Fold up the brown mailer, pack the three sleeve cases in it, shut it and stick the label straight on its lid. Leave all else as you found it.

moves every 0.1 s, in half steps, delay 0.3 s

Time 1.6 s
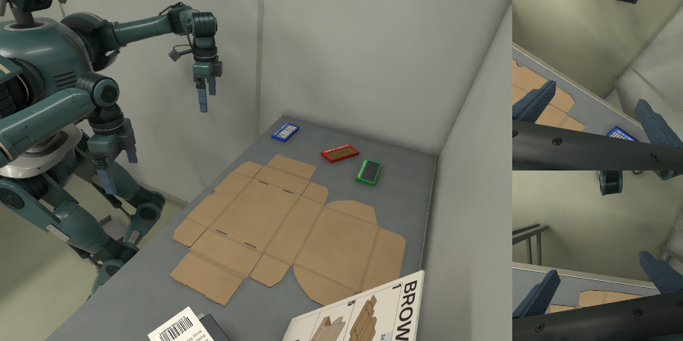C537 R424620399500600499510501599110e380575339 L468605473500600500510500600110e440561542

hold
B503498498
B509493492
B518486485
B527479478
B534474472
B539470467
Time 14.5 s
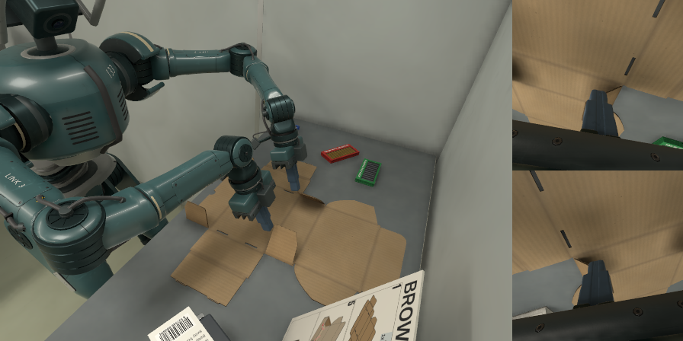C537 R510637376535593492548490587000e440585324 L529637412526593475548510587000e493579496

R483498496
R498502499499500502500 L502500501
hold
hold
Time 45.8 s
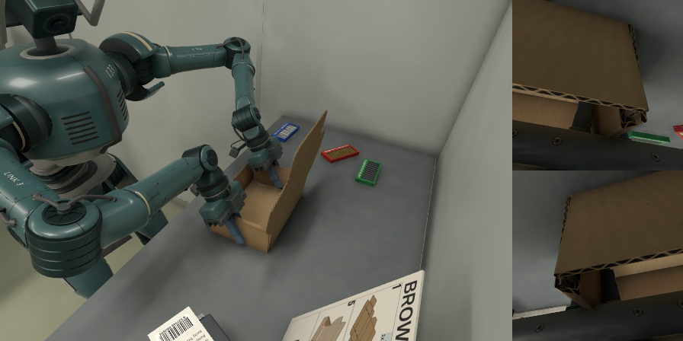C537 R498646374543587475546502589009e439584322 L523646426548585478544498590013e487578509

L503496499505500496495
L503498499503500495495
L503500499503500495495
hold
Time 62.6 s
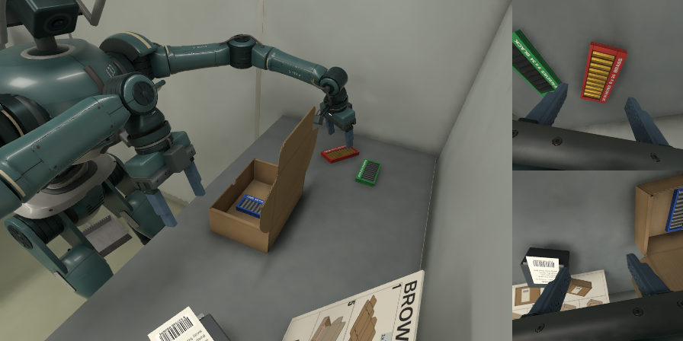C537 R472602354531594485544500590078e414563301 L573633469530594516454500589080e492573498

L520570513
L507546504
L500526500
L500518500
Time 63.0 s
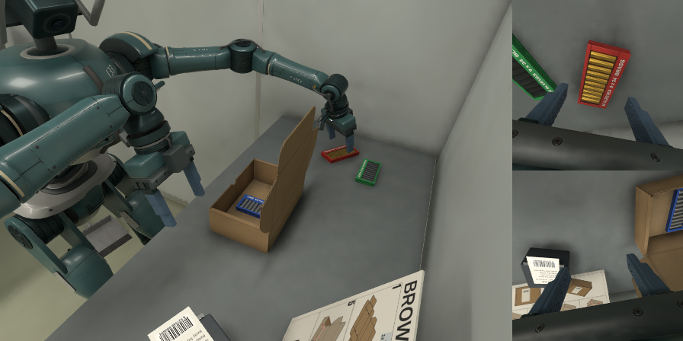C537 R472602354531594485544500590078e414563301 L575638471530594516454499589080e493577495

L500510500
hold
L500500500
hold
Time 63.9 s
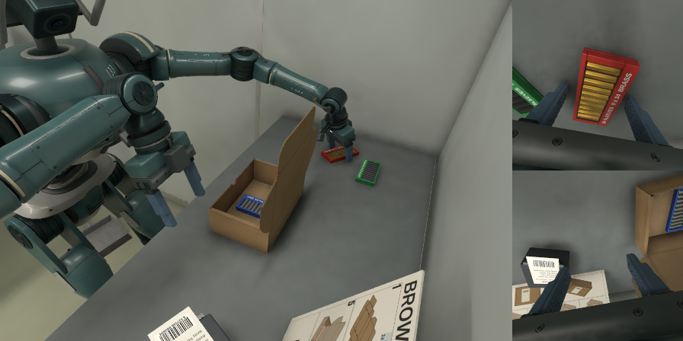C537 R472602354531594485544500590078e414563301 L577648472530594516454500589075e493581494

hold
L500496500
L500480500500500500494
L497460498
L472440492500508500500
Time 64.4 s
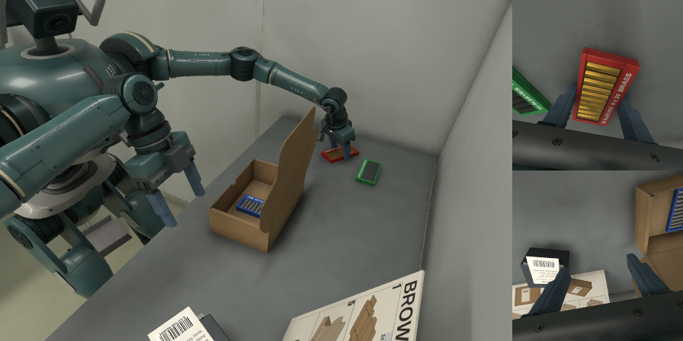C537 R472602354531594485544500590078e414563301 L577648472530594516454500589056e493581494

L447430483499516502500
L426436478498520503500
L410446473500524504500
L404452472501526503500
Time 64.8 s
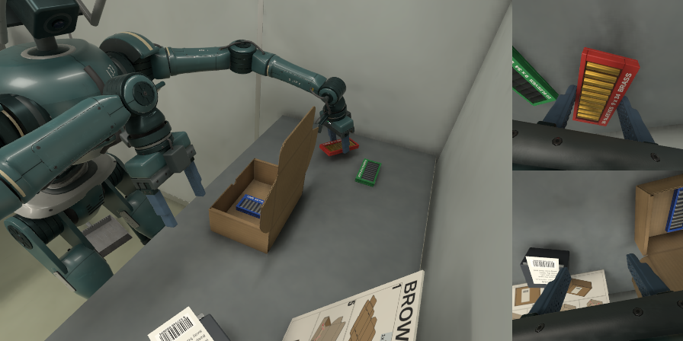C537 R472602354531594485544500590078e414563301 L573639471531594515458500591056e492577498

L404454472501526503500
L406454473500526504500
L405454470498526503500
L406458465499526502500
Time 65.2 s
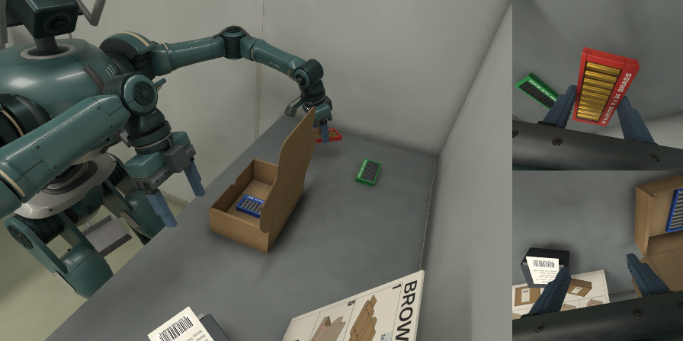C537 R472602354531594485544500590078e414563301 L556628465531594509473500596056e485571512

L408462458502526501500
L418474440502526501500e502480494
L427488422499526502500
L443502408499526502500
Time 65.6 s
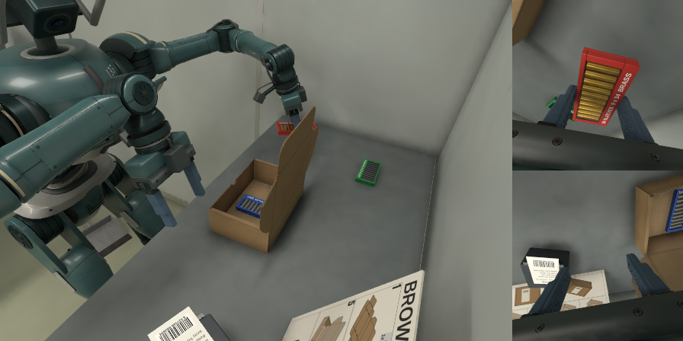C537 R472602354531594485544500590078e414563301 L533618458531595502494500600056e479569521

L456514402500526500500
L461518399498526499500
L462518397498526499500
L463518398498526499500e532490425
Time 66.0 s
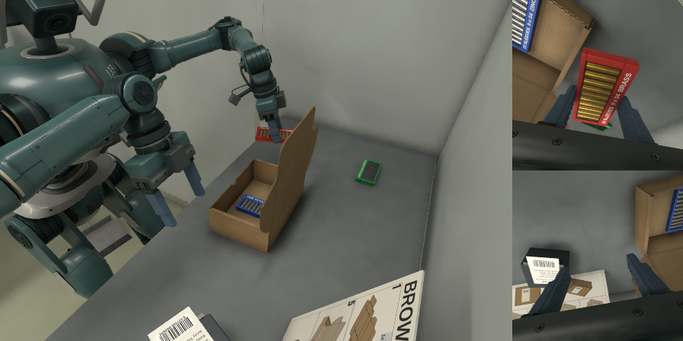C537 R472602354531594485544500590078e414563301 L519616440531595496514500599056e482565516

L465520399498526496500
L468526406498524496500
L470532417499520497500
L482520450498512499500
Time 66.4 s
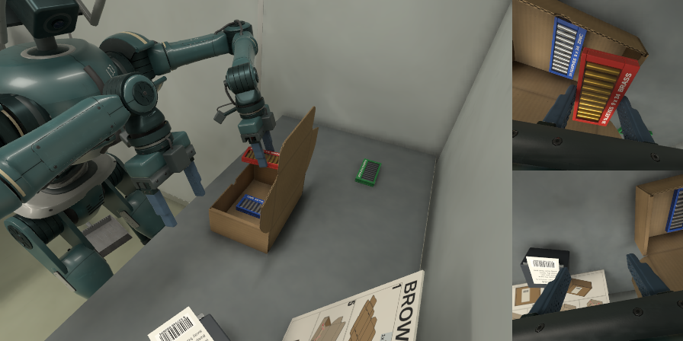C537 R472602354531594485544500590078e414563301 L511620417530595489533500594056e490564500

hold
L500498500
hold
L500504500
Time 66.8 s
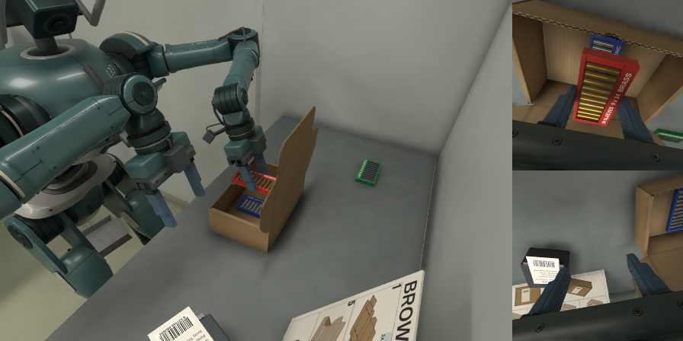C537 R472602354531594485544500590078e414563301 L506625402531594485545500590056e494566485

L506524499
L509544497
L512554496
L510554495
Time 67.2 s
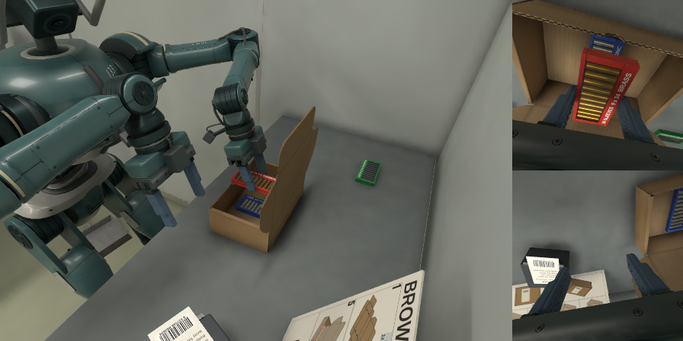C537 R472602354531594485544500590078e414563301 L506626402530594484545501590056e494566486

L506550499
L503542499
L500530500
L500520500
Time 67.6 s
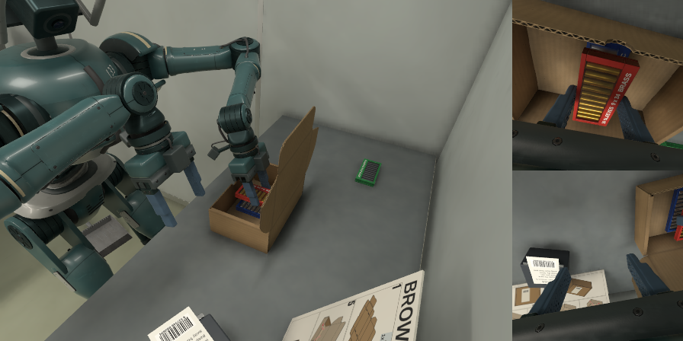C537 R472602354531594485544500590078e414563301 L508638402530594485545500589056e495572484

L500510500
hold
hold
L500500500500500500524
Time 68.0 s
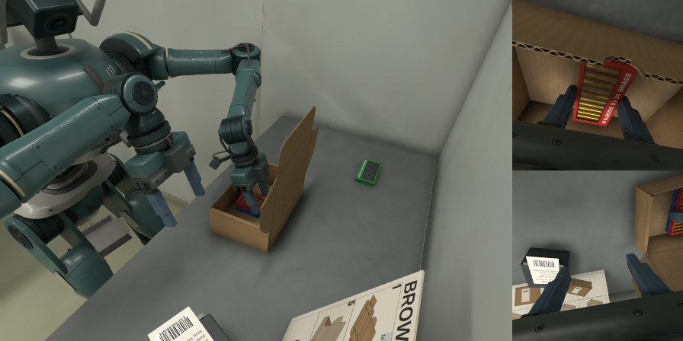C537 R472602354531594485544500590078e414563301 L508644402530594484545500589056e495576483

hold
hold
hold
hold
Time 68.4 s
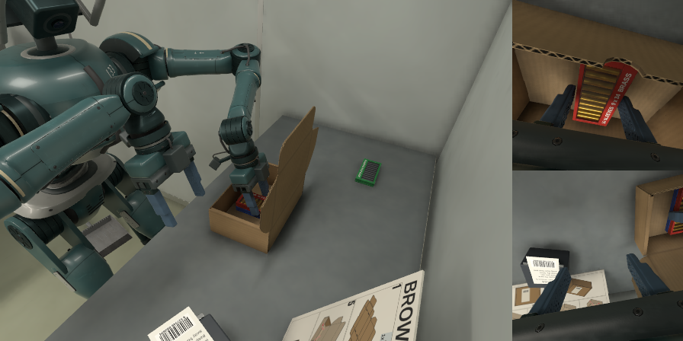C537 R472602354531594485544500590078e414563301 L508644402530594485545500589064e495576483

hold
L497484501
L493454503
L490436505
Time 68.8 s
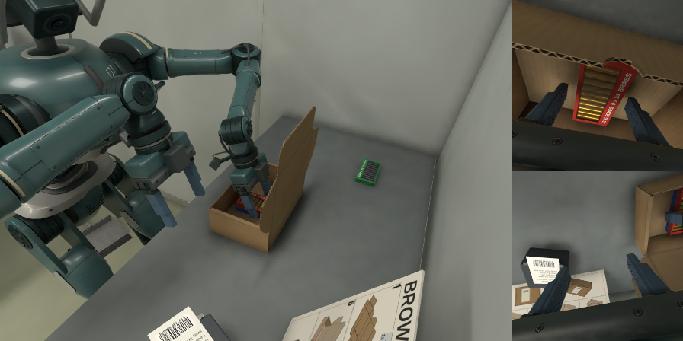C537 R472602354531594485544500590078e414563301 L508644402530594485545500589080e495576483

L487434509
L494442525501492503500
L505456551501478506500
L514464571500468507500e485478557
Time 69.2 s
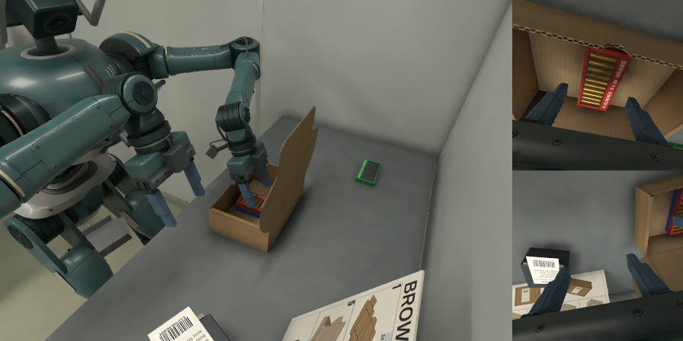C537 R472602354531594485544500590078e414563301 L507634402531594484545500589080e495572485

L518466578500464507500
L517466577500466507500
L517466577500466507500
L517466577500464507500
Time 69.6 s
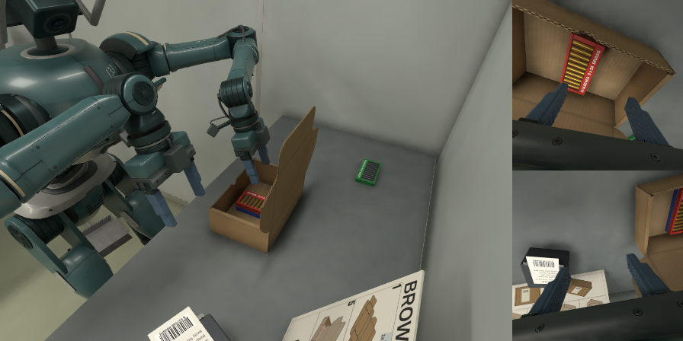C537 R472602354531594485544500590078e414563301 L508624414529595490528502596080e493566493

L518468576501464506500
L522468576502466504500
L529472576502466504500
L536478573502464504500
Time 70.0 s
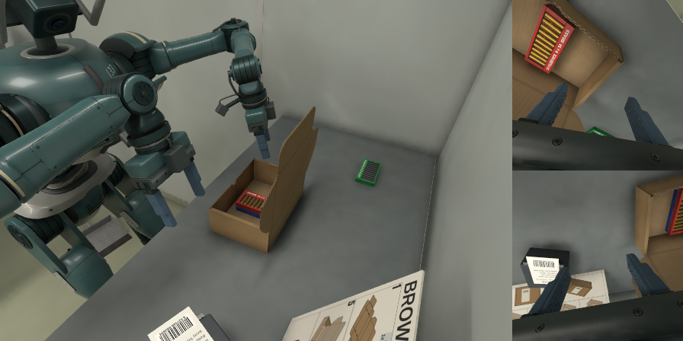C537 R472602354531594485544500590078e414563301 L512617432526597497501503600080e487564506

L544484571502464504500e482494524
L550488566503464502500
L558494561503464502500
L562498559503466499500
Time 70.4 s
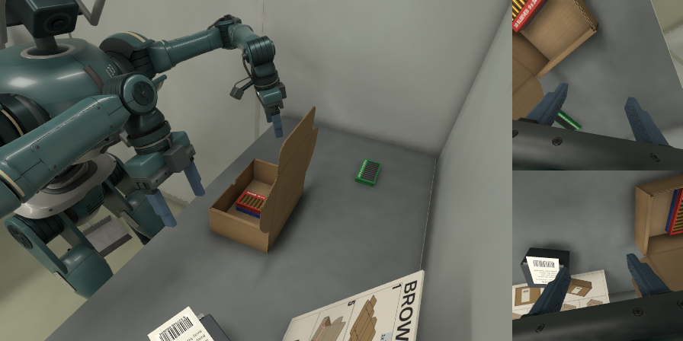C537 R472602354531594485544500590078e414563301 L517611446523597503477502597080e482564516

L560500558503466499500
L562502555503464499500
L566506552506464499500
L568516542506466499500
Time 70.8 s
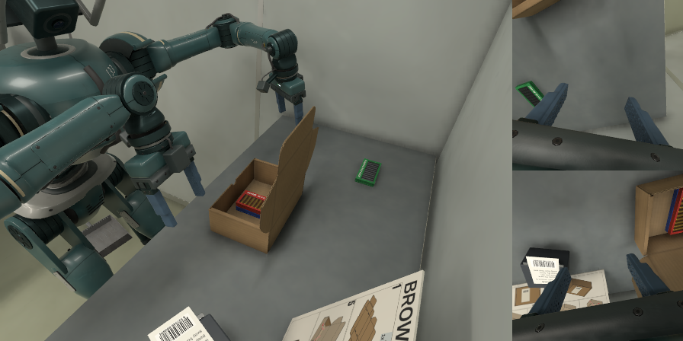C537 R472602354531594485544500590078e414563301 L531610462519597512449499586080e480564518

L571526527504466498500
L569538507505466496500
L566548490506466494500
L562554478504466493500
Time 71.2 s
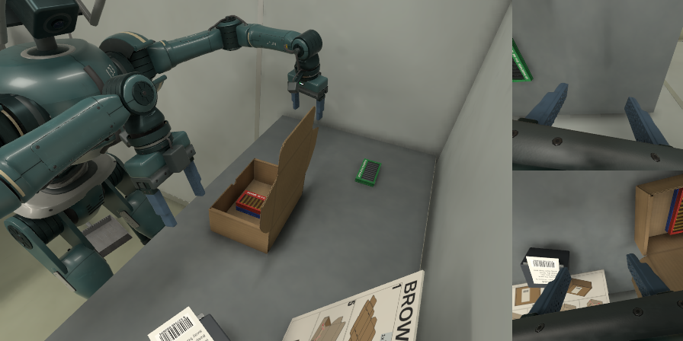C537 R472602354531594485544500590078e414563301 L544611472515597519430497571080e483565515

L557556470504464493500
L554556468506466494500
L551552469506470494500
L542544475504474493500
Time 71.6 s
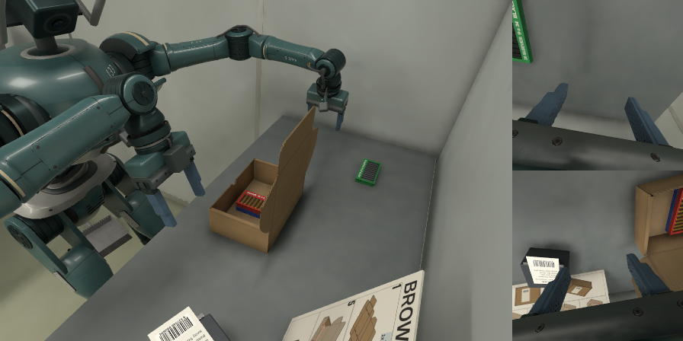C537 R472602354531594485544500590078e414563301 L560623471512596527412498547080e490568501

L522526484
L507508493
L501500498501500498500
hold
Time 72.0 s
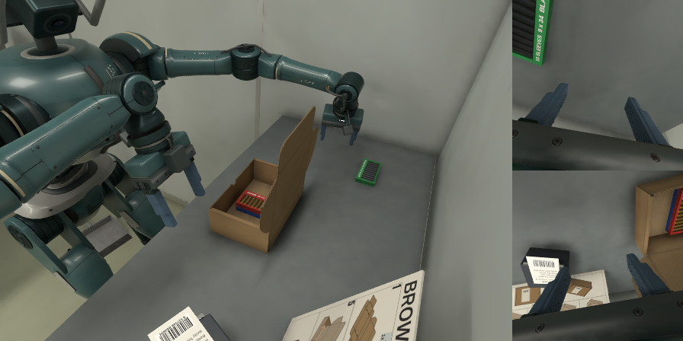C537 R472602354531594485544500590078e414563301 L570633466508594533404499527080e496575478

L501500498
hold
hold
B500501499
